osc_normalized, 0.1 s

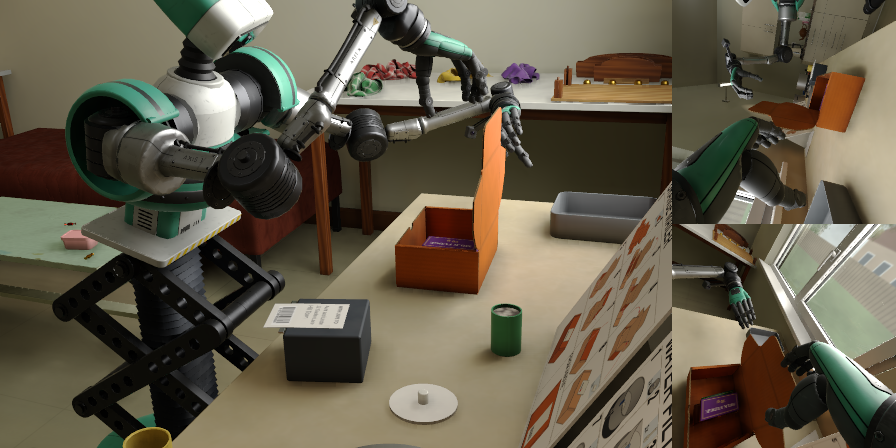R 547 75 1063, 10 14 -98, 59 78 18, 65, tips 15 7 124, 21 86 126, 4 86 125, -13 87 122, -28 88 110. L 600 387 889, 58 -54 -61, 29 84 -46, 84, tips 15 3 124, 21 -96 126, 4 -96 125, -13 -96 122, -28 -97 106. Base. Camera 898 -1151 1311, -40 85 -34, 91 41 -6

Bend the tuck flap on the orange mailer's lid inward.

[0.056, 0.000, -0.013, 0.000, 0.000, 0.000, -0.35, 0.000, 0.000, 0.000, 0.000, 0.000, 0.000, 0.000, 0.000, 0.000, 0.000, 0.000, 0.000, 0.000, 0.000, 0.000, 0.000, 0.000, 0.000, 0.000, 0.000, 0.000, -0.75, 0.000, 0.000, 0.000, 0.000, 0.000, 0.000, 0.000, 0.000, 0.000, 0.000, 0.000, 0.000, 0.000, 0.000, 0.000, 0.000, 0.000, 0.000]
